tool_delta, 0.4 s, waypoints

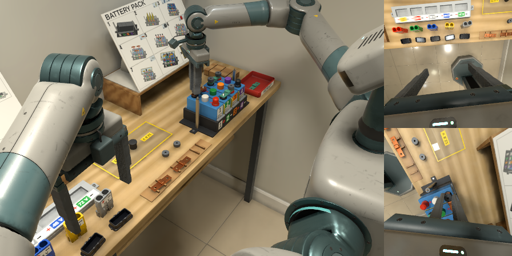R 14 670 1081, 0 100 0, -39 0 92, 24. L -169 511 431, 0 100 0, 53 0 85, 128. Base. Camera 803, 0 62 79, 100 0 0

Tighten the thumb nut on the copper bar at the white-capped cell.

R500500499500500449515 L500501500 B500500500
